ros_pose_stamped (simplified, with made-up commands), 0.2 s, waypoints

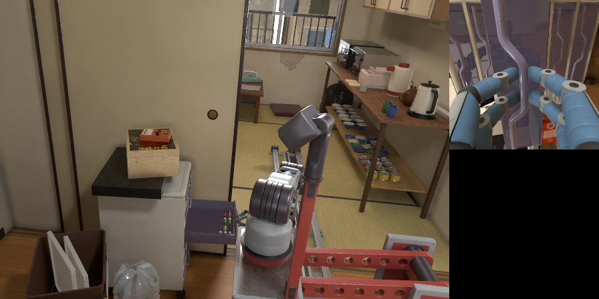R 414 -547 373, 99 8 -14, -14 -1 -99, 8, tips 18 -13 146, 18 11 147, -18 11 147, -18 -12 146. Base. Camera 428 1014 1469, 5 -91 -41, -99 -8 7
pose: {position: {x: 0.4139, y: -0.5473, z: 0.3734}, orientation: {x: -0.554, y: 0.512, z: -0.444, w: 0.484}}
gripper: {position: 0.0077}
thumb: {thumb_x: 0.0184, thumb_y: -0.0131, thumb_z: 0.1457}
index: {index_x: 0.0184, index_y: 0.0107, index_z: 0.1467}
middle: {middle_x: -0.0184, middle_y: 0.0110, middle_z: 0.1468}
ring: {ring_x: -0.0184, ring_y: -0.0119, ring_z: 0.1462}
base: {forward: 0.0000, left: 0.0000, turn_left: 0.000}

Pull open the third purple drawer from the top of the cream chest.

pose: {position: {x: 0.4129, y: -0.5465, z: 0.3732}, orientation: {x: -0.556, y: 0.511, z: -0.446, w: 0.481}}
gripper: {position: 0.0183}
thumb: {thumb_x: 0.0184, thumb_y: -0.0191, thumb_z: 0.1447}
index: {index_x: 0.0184, index_y: 0.0197, index_z: 0.1457}
middle: {middle_x: -0.0184, middle_y: 0.0200, middle_z: 0.1458}
ring: {ring_x: -0.0184, ring_y: -0.0189, ring_z: 0.1452}
base: {forward: 0.0000, left: 0.0001, turn_left: 0.000}
